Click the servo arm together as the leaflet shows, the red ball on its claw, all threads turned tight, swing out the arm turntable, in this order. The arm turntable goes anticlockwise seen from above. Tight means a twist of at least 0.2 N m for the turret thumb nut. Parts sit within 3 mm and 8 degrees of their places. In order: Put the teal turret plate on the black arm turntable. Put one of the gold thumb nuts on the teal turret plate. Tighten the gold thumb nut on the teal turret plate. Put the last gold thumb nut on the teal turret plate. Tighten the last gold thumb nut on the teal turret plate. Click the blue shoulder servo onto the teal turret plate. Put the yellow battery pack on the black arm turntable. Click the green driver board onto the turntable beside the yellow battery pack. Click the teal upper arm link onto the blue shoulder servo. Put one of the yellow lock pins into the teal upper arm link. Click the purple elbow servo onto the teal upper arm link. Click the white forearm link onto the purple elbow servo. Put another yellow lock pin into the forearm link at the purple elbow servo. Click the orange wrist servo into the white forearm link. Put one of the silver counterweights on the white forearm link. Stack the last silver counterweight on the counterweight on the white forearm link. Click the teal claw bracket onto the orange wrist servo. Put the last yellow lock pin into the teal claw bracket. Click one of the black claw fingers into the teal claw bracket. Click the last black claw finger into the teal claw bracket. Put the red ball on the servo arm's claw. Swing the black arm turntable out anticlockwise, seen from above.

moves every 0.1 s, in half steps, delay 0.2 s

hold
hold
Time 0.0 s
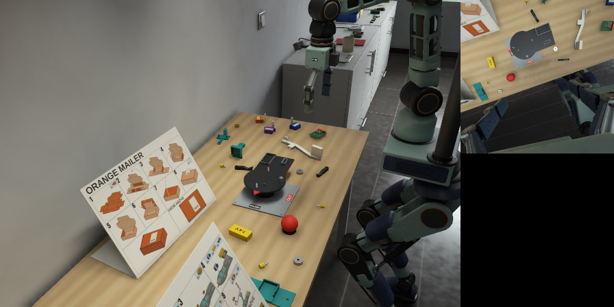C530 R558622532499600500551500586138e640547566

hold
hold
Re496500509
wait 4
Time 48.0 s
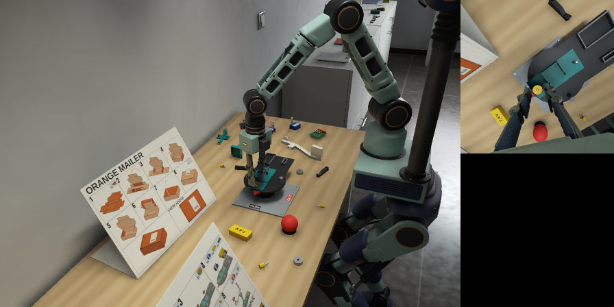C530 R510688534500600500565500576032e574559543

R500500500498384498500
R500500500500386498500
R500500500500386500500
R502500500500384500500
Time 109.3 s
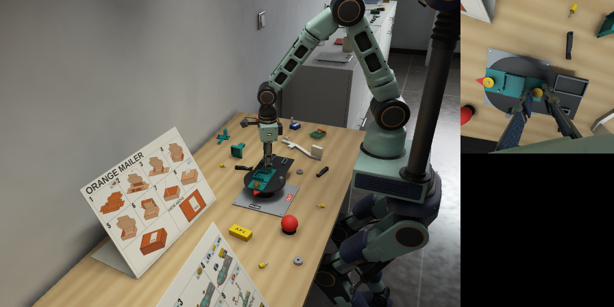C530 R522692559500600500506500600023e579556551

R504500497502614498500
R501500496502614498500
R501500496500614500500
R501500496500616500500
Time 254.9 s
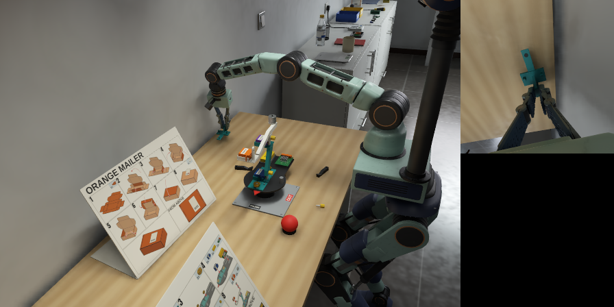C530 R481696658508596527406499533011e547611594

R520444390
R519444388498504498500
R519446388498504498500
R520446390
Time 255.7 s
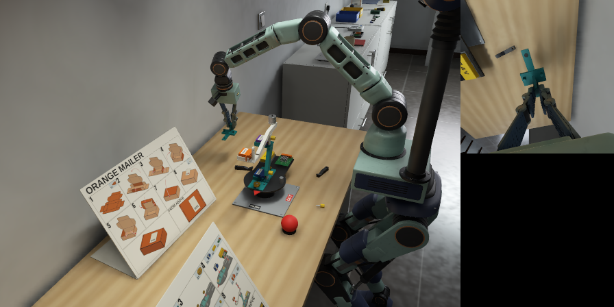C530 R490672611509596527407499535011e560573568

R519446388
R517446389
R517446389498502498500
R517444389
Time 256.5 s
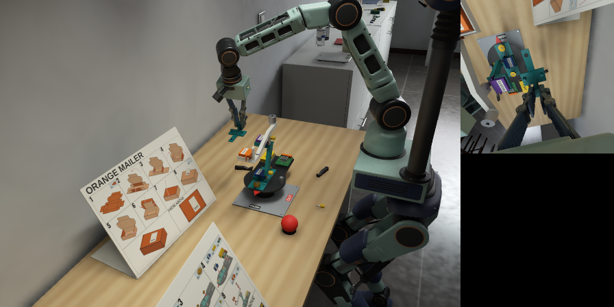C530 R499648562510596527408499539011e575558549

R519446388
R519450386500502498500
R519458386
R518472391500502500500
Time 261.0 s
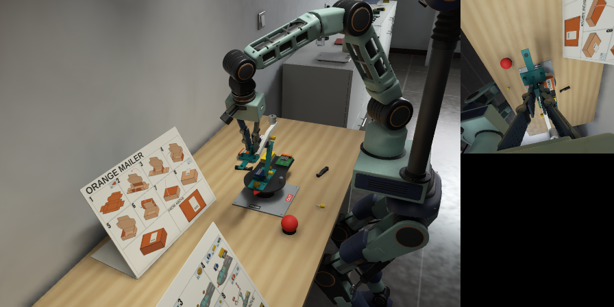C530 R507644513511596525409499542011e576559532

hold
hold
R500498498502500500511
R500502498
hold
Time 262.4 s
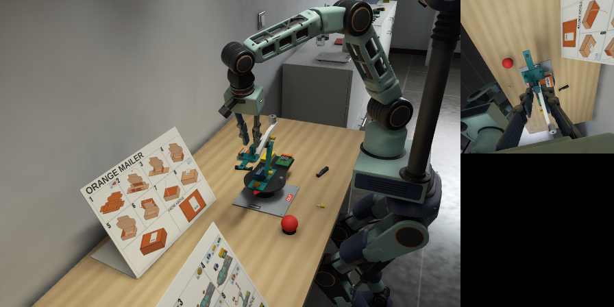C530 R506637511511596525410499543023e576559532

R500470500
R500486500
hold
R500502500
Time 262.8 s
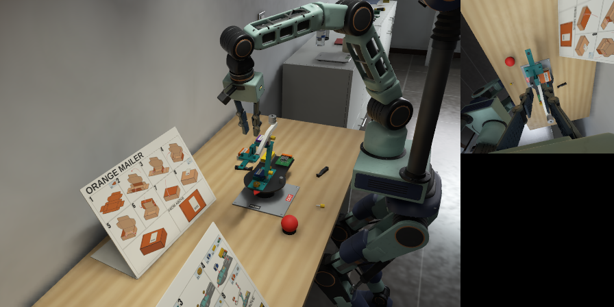C530 R506629511511596525409499542023e577558532

hold
hold
hold
B497501500
B489506500
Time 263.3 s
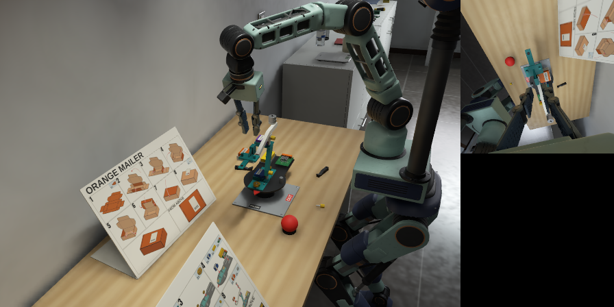C530 R506628511511596525409499543023e577559532

B479513499
B468520499
B459525499
B452528499
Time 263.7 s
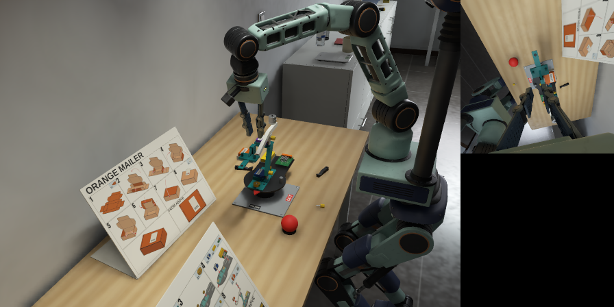C530 R510629505511596525410499543023e580559528

B448531498
B447532498
B448531499
B451529499
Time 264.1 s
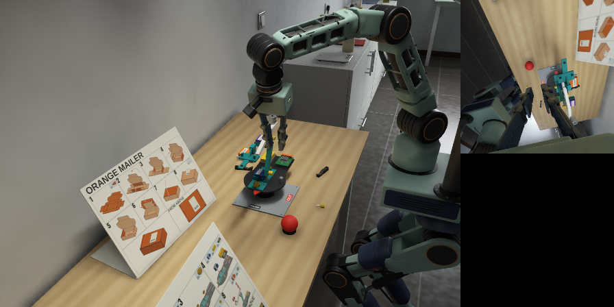C530 R524628485511596525410499543023e593559508

B457526499
B466521499
B476515499
B487508499
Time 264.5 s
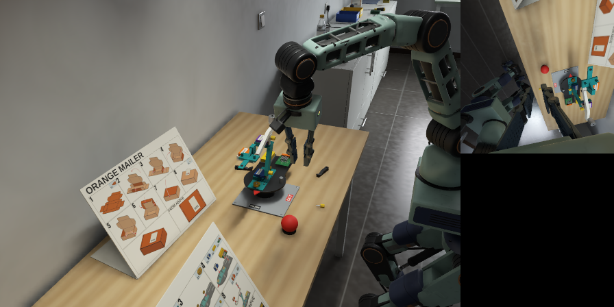C530 R537628465511596526410499543023e606558487

hold
hold
hold
hold
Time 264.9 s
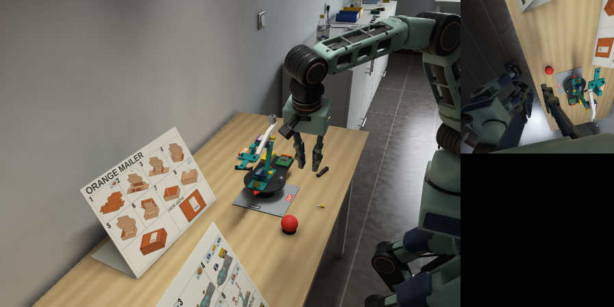C530 R539628460511596526410499543023e611558480

hold
R508518515499510504506
R515538534499522506500
R524558553497532510500
R530574564496540513500
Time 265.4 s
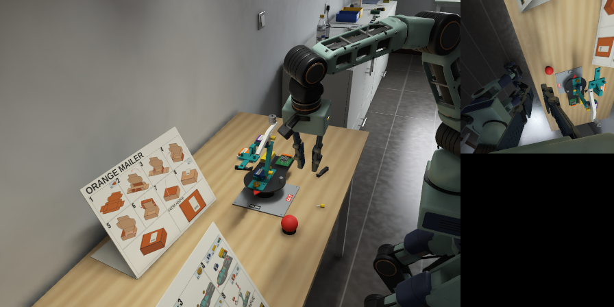C530 R540630462511596525411498546026e612558482

R537582573496546515500
R538588579496552515500
R538588579494552513500
R538588577494550513500
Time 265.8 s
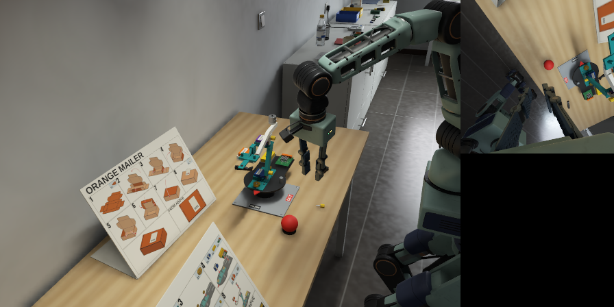C530 R545643473509597520425493566029e620553487

R540590579494552511500
R538588577494552511500
R538590579493552509500
R538588577493550509500
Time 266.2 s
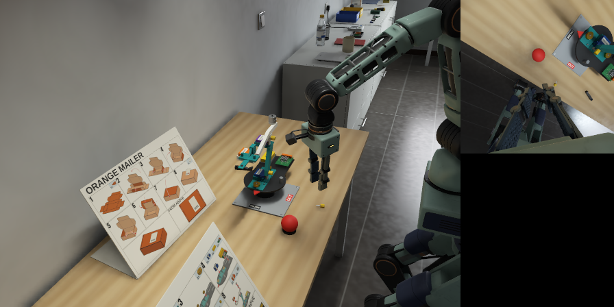C530 R555666492506599512462491592029e625551492

R537584575493548507500
R537580571493548507500
R529568560495540505500
R523552547497530505500
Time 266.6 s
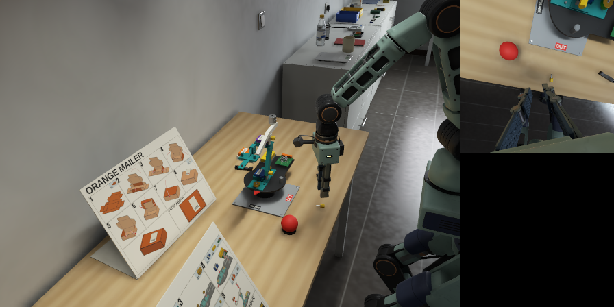C530 R563685510503600505501495600029e621552497

R515534532498520502500
R509520519498512502500
R505510507500506500500
R502502502
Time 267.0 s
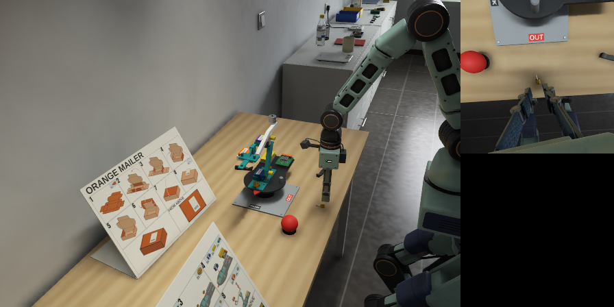C530 R568697520500600500525500597029e615555503

hold
hold
hold
hold
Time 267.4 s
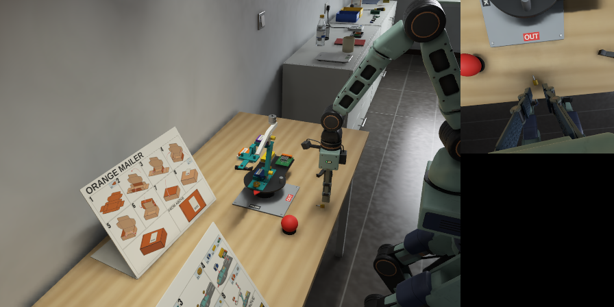C530 R568699522500600500528500596029e614556504

hold
R498500500
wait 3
R498518498500498500500
R496536499500496500500
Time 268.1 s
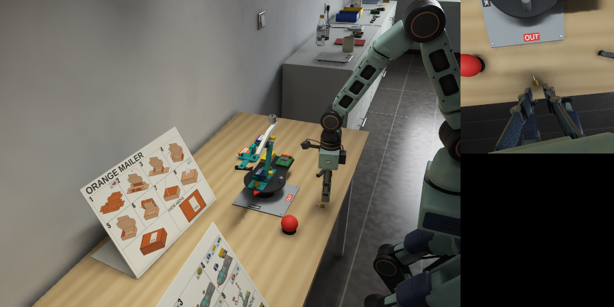C530 R568698522500600500528500596029e614556503

R496544499500496500500
R500540500
R500530500
R500518500
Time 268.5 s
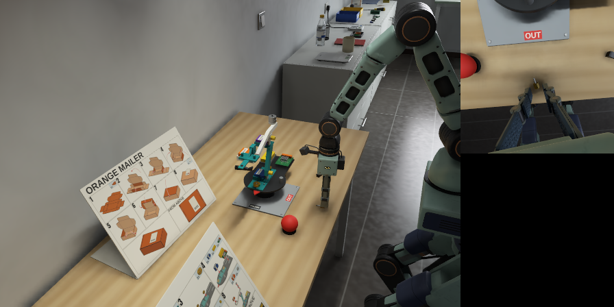C530 R567705521500600500526500597029e608559505

R500508500
hold
R500506500500500500500
hold
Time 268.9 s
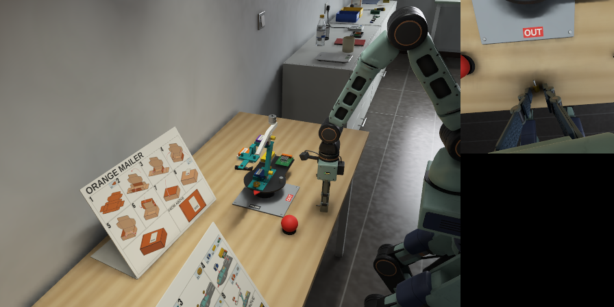C530 R567709521500600500525500597028e605561506

R500506500500500500490
R500506500500500500490
R500506500500500500490
R500506500500500498480
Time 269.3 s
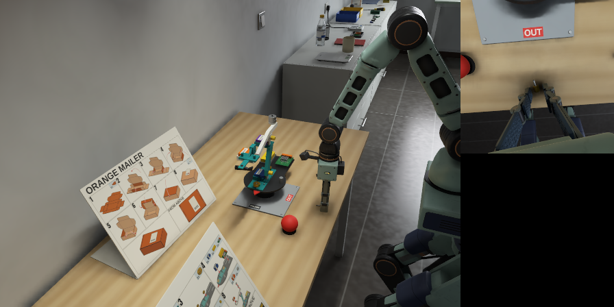C530 R567709521500600500525500597028e605561507

hold
R500504500500500500500
hold
hold
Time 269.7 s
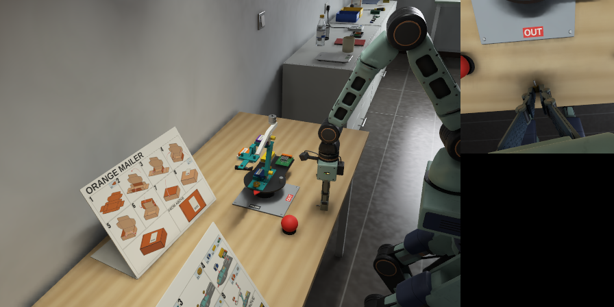C530 R567709521500600500525500597012e605561507

R500504500
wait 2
R498480498
R493454497496500501500
R475436494489502506500
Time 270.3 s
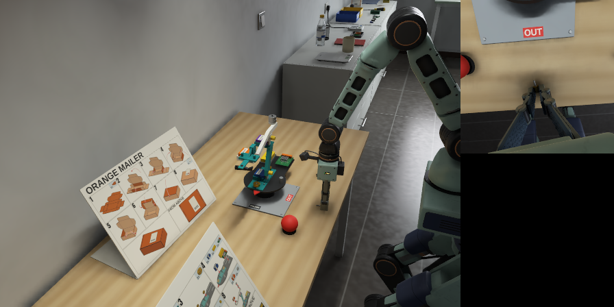C530 R567709521500600500525500597011e605561507

R454430489479506509500
R437420483469508513500
R426410478464508515500e530490524
R420404479462508516500
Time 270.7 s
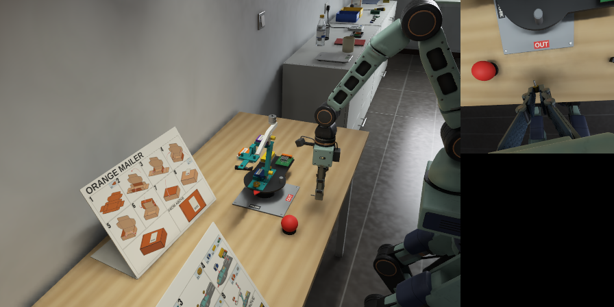C530 R560694519495599489528512595011e614556508

R418404480460508516500
R418404480460510516500
R420406479460510516500
R420408479462508514500
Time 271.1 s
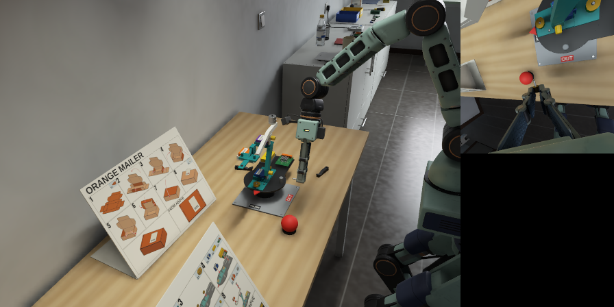C530 R543673515483591463531540586011e619555513

R423414483464506513500
R430428490469506511500
R439448497477504507500
R456472502486502504500
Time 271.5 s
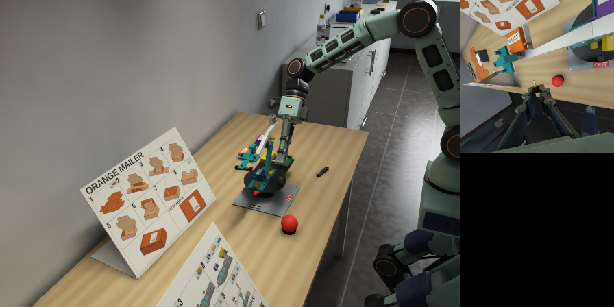C530 R527654511473577442530564571011e616557518

R471492506494502503500
R484498504
hold
hold
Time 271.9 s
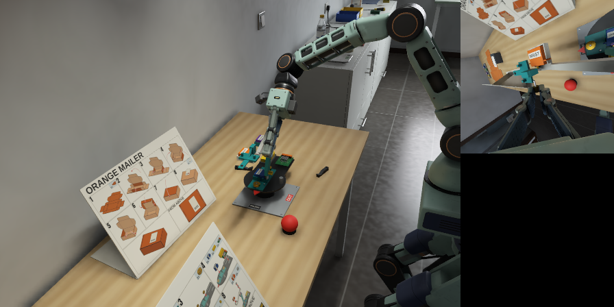C530 R518648511470571436529571564011e612561523

hold
hold
R494498503
R491496505500502500500
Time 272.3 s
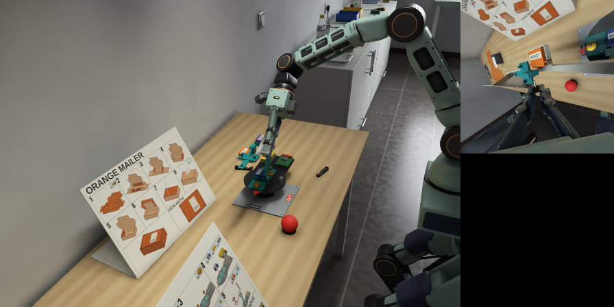C530 R518648511469571436529571564011e611561523

R491498505
R494498503
R494500503
R494500503
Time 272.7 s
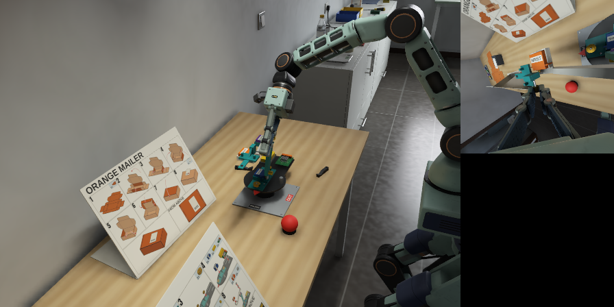C530 R517648512469571436530571564011e611562523

R494500503
R494500503
hold
hold
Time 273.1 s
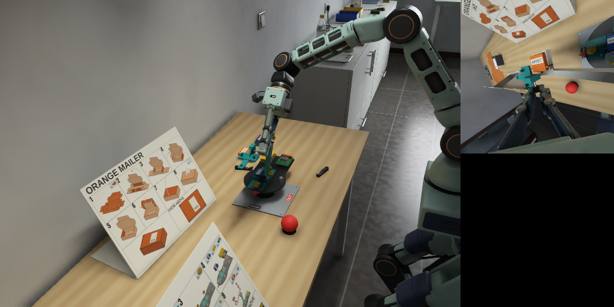C530 R515648513469571436530571564011e610563524

hold
hold
R490500503
R483500509
R485500508
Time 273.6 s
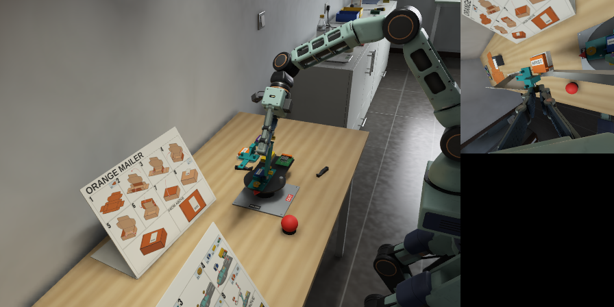C530 R515648513469571437530571564011e610563524

R491500505
hold
hold
R496500503
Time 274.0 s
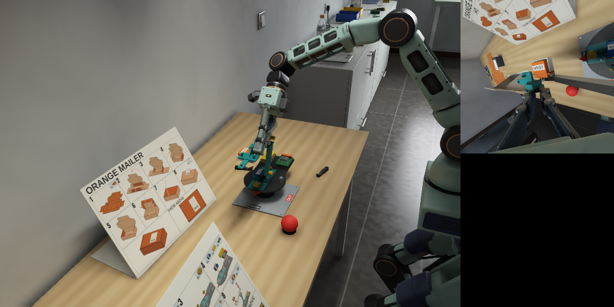C530 R512648514469571436530571564011e607565525

hold
hold
R498500500500500500512
hold
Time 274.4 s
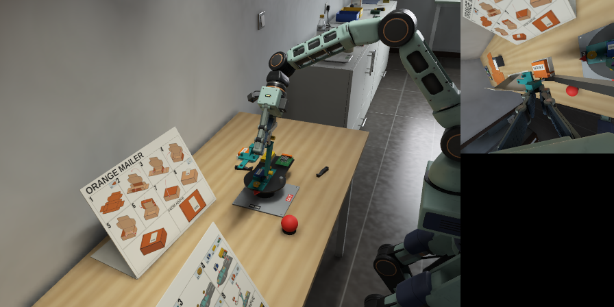C530 R512648514469571436530571564011e607565525

R500500500
hold
hold
hold
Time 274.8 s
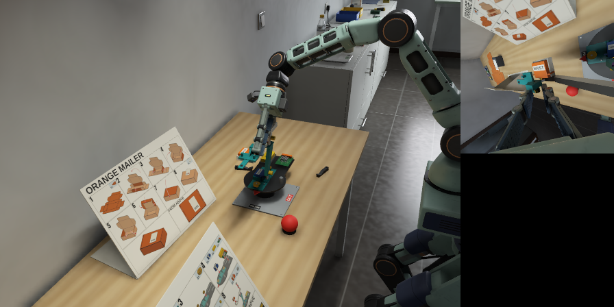C530 R512648514469571436530571564024e607565525

hold
R516486510
R533472519502498502500
R541470528507494505500
R539482533513488504504
R545504542519482505500
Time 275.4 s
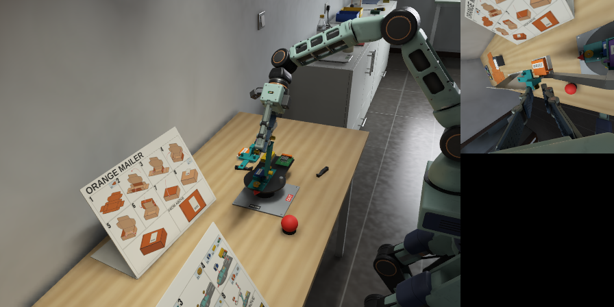C530 R515645516469571437529571565024e610563525

R554528555525476508500
R566550565532470510500
R570564567534466511500
R573570568534464509500
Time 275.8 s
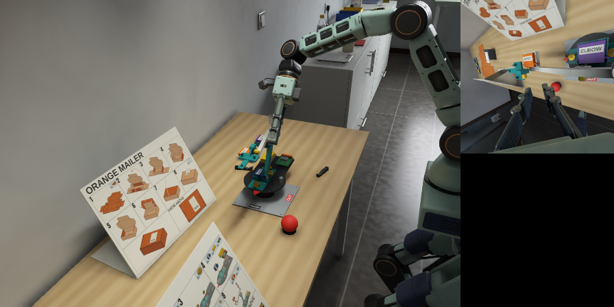C530 R526645526473578443517562577028e615560524

R575572572533464505500
R573572572533462503500
R573572570533460503500
R573572570531460502500
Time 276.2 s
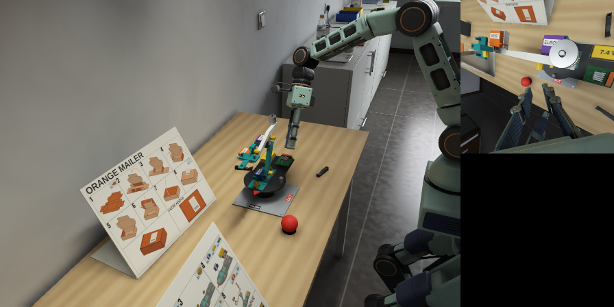C530 R541660541479588458490541591028e619558525

R573570570530460500500
R575572570530460498500
R571568569528460496500
R568566567527460494500
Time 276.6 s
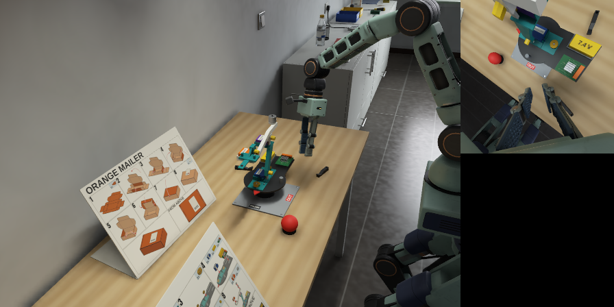C530 R557676557488596474461519590028e621559528

R566564563525464494500
R556554552521470495500
R542540540515476494500
R528526528511482494500
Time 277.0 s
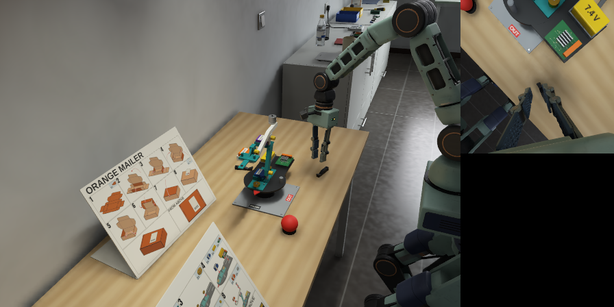C530 R572691572496600491437504577028e620561533

R516516516508490497500
R507508507
R502502502
hold
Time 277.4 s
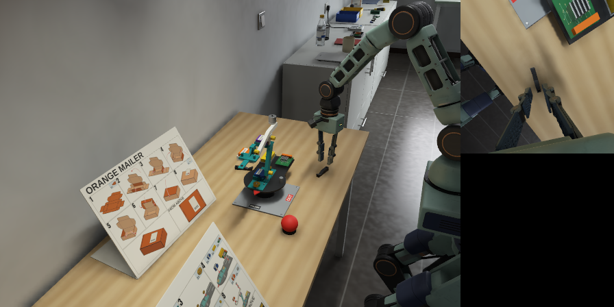C530 R579698578500600499426500568028e619563535

hold
hold
R500518500
R500536500
R500542500e476520514
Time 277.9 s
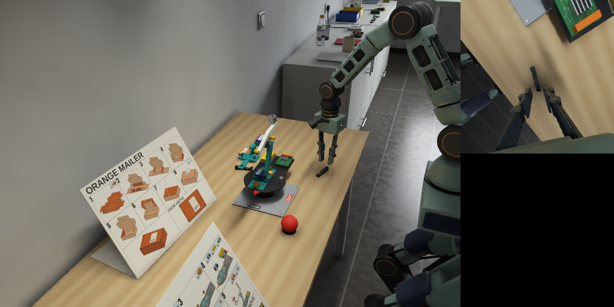C530 R580698578500600500426500568028e619563535

R500536502e479518511
R500526500
R500518500
hold
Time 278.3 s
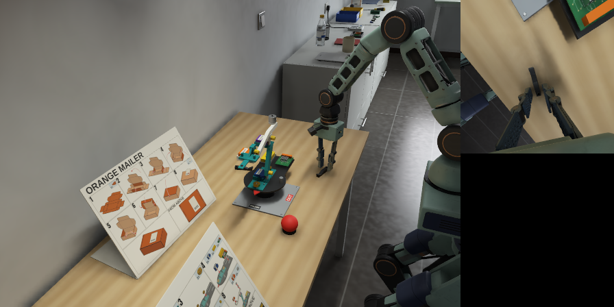C530 R579706579500600500426500568028e615567538

hold
hold
hold
R498500500500500500472
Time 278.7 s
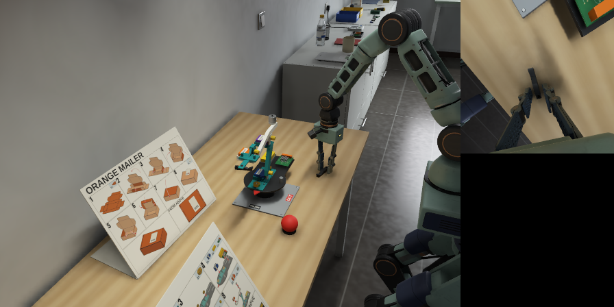C530 R580708579500600500426500568028e614568539

hold
R500500500
hold
hold
hold
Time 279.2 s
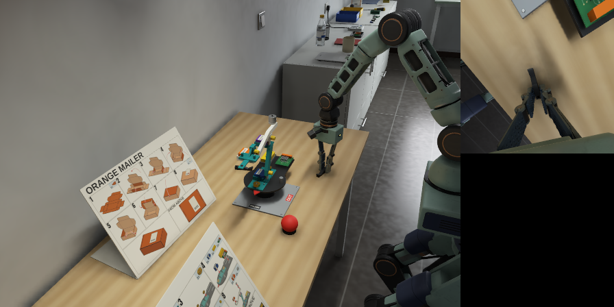C530 R579708579500600500426500568012e614568539

hold
hold
R498478498
R493452495
R479436481500498500500
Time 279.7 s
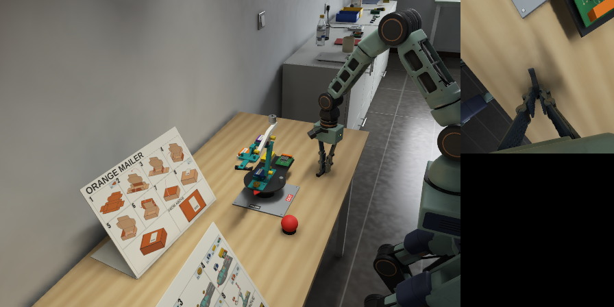C530 R579708579500600500426500568011e614568539

R463430467500494500500
R449422455500492498500
R440416448500494498500
R435412445498494500500
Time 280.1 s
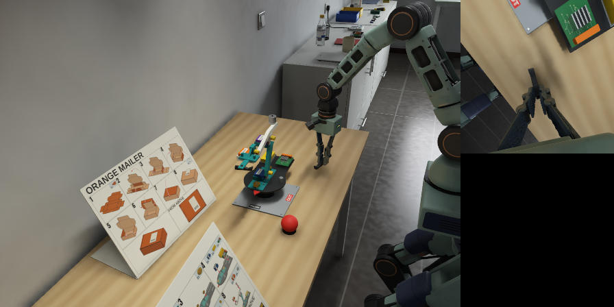C530 R575695575499600500425499566011e618562532

R438416446498492500500
R438414446498492500500
R437414444500492498500
R437414444500492500500
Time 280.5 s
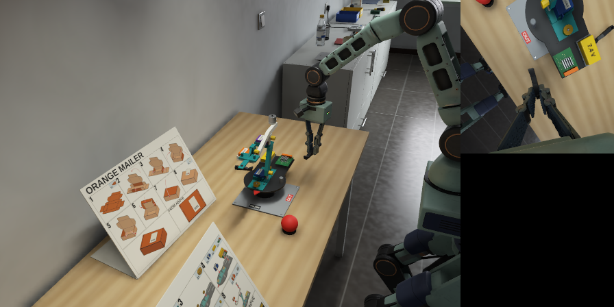C530 R562676563500600500422500562011e620556521

R435414445498494500500
R436414447498494500500
R435416445500492500500
R433420443500492500500
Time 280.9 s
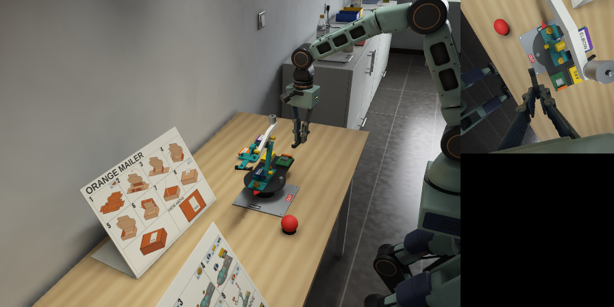C530 R548657551500600500418500558011e621554515

R428426438500492500500
R421444431500492500500
R414462426500492500500
R410482424498492500500
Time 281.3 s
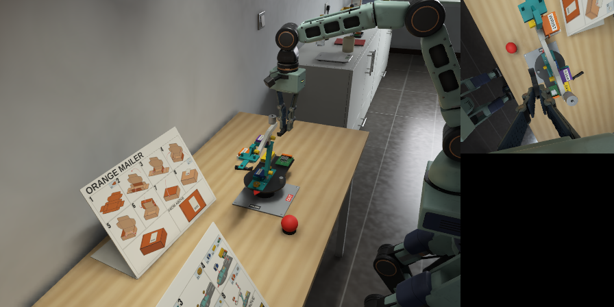C530 R533639538500600501415500553011e616556512

R408498422498492500500
R408508420500492500500
R412514424500492502500
R428522436500494502500
